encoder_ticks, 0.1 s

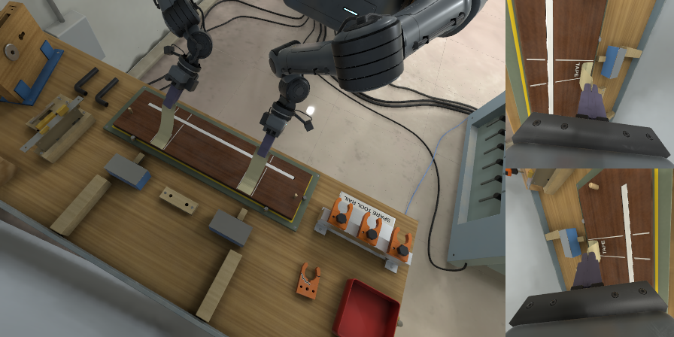R joints 81 69 -125 133 -20 -68 27, 411 -303 130, 67 -16 -73, -74 -5 -67, 0. L joints 97 -13 -132 119 -82 -43 146, 387 37 127, 67 4 -74, 74 6 67, 0. Torso joints 470. Base. Camera 760 138 812, -41 -13 -90, -52 85 11
2972,2832,626,3564,1821,1277,2350,0,3151,1898,541,3403,1120,1556,3709,0,470,0,0,2048

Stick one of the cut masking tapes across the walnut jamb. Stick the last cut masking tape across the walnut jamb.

2972,2832,626,3564,1822,1277,2350,0,3151,1898,541,3403,1119,1556,3709,0,470,0,0,2048
